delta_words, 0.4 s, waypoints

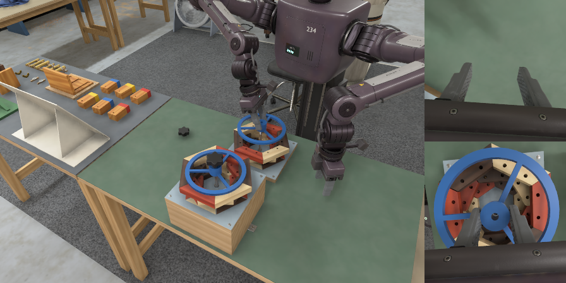R 137 673 864, 28 94 -18, -53 0 -85, 36. L 298 730 626, 0 100 0, 5 0 -100, 60. Base. Camera 822, -4 65 76, 100 5 0

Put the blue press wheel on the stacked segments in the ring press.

R down 12 away 1 close 36 L right 0
